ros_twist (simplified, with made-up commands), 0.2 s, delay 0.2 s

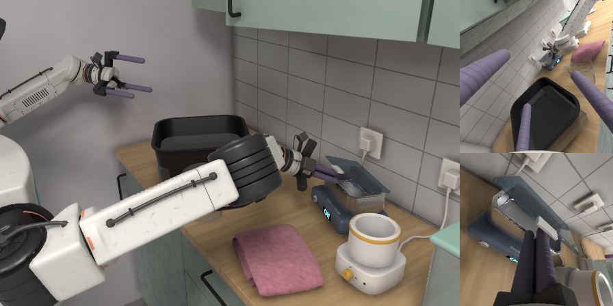R 877 -150 129, 82 -37 -44, 40 -18 90, 7. L 554 369 359, 58 -80 -11, -77 -51 -39, 116. Camera 37 -822 693, 53 74 -42, 81 -59 -3

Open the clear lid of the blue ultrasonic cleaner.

right_twist: {linear: {x: 0.108, y: -0.050, z: 0.116}, angular: {x: 0.00, y: 0.00, z: 0.00}}
right_gripper: {position: 0.000}
left_twist: {linear: {x: 0.000, y: 0.000, z: 0.000}, angular: {x: 0.00, y: 0.00, z: 0.00}}
left_gripper: {position: 0.116}
